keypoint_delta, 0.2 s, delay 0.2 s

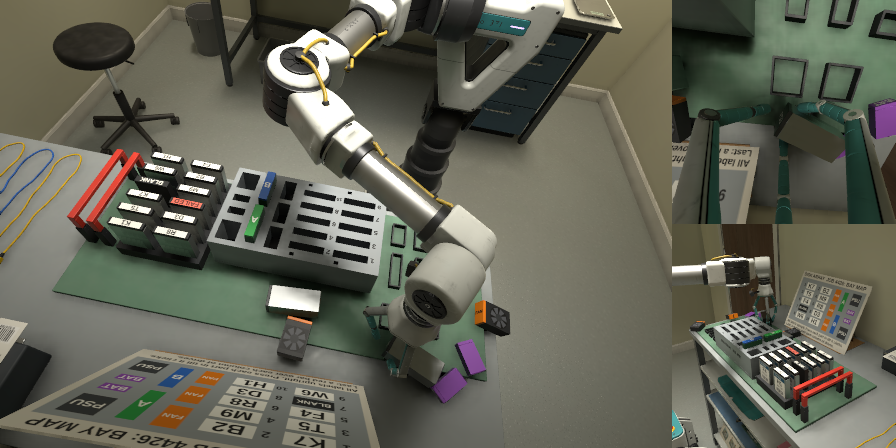R 176 688 179, 0 100 0, 83 0 -55, 48, tips 0 -30 199, 27 15 199, -27 15 199. Base. Camera 1538, 8 83 55, 100 -10 0

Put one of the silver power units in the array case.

R499501500519500487483500512t500507499i489495498m510495498 B500500500
